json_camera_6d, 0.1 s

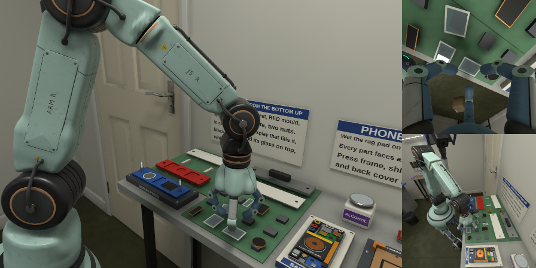R 76 204 604, 0 94 33, 75 22 -62, 45, tips 0 -30 133, 27 15 133, -27 16 132. Base. Camera 422, 0 -94 -33
{"arm": {"position": [0.076, 0.204, 0.604], "rotation": [0.661, -0.250, 0.708, 0.751, 0.217, -0.624], "gripper": 0.045, "thumb": [0.000, -0.030, 0.133], "index": [0.027, 0.015, 0.133], "middle": [-0.027, 0.016, 0.132]}, "base": [0.000, 0.000, 0.000]}

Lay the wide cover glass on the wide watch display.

{"arm": {"position": [0.076, 0.222, 0.609], "rotation": [0.661, -0.250, 0.708, 0.750, 0.217, -0.624], "gripper": 0.045, "thumb": [0.000, -0.030, 0.133], "index": [0.027, 0.015, 0.133], "middle": [-0.026, 0.015, 0.132]}, "base": [0.000, 0.000, 0.000]}
